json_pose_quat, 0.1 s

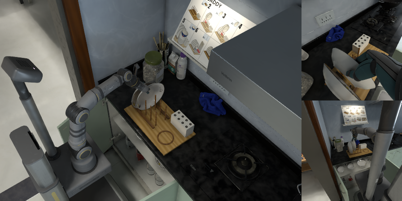R 537 66 1029, 47 47 -75, 28 -88 -38, 0, tips 11 36 103, 15 47 104, 2 45 104. Base. Camera -147 -886 2323, 39 51 -77, 80 -60 0
{"arm": {"position": [0.537, 0.066, 1.029], "rotation": [0.228, -0.931, -0.083, -0.273], "gripper": 0.000, "thumb": [0.011, 0.036, 0.103], "index": [0.015, 0.047, 0.104], "middle": [0.002, 0.045, 0.104]}, "base": [0.000, 0.000, 0.000]}

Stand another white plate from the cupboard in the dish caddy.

{"arm": {"position": [0.537, 0.066, 0.997], "rotation": [0.227, -0.931, -0.083, -0.274], "thumb": [0.010, 0.057, 0.093], "index": [0.017, 0.030, 0.096], "middle": [0.004, 0.036, 0.099]}}
